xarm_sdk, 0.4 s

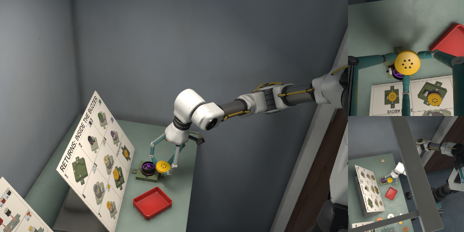R 555 -151 872, 22 2 -97, 44 89 12, 47, tips 0 -27 198, 28 16 199, -26 15 199. Base. Camera 307 753 1749, 20 -80 -57, -95 -30 8
arm.set_servo_cartesian([555.4, -151.0, 872.2, 173.2, 11.0, 152.2])
arm.set_gripper_position(227)
arm.move_thumb(0.0, -26.9, 198.2)
arm.move_index(27.7, 16.4, 199.1)
arm.move_middle(-26.1, 15.2, 199.2)
base.move(0.0, 0.0, 0.0)

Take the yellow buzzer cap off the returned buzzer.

arm.set_servo_cartesian([502.1, -138.5, 821.7, 179.8, 0.2, 152.8])
arm.set_gripper_position(155)
arm.move_thumb(0.0, -1.9, 190.2)
arm.move_index(-7.4, -3.8, 185.5)
arm.move_middle(9.9, -3.8, 185.2)
base.move(-0.1, 0.1, 0.0)
